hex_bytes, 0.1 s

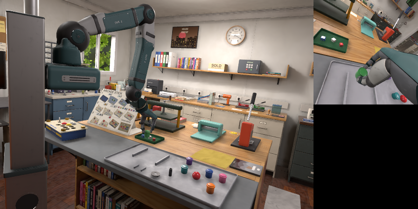R -20 323 1065, -6 99 11, 87 0 49, 16, tips 15 25 124, 15 68 125, 7 45 63. Base. Camera 452, 1 16 99, 100 -9 0

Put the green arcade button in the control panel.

90476A815811809746FD8800800800800800800800800800800800800
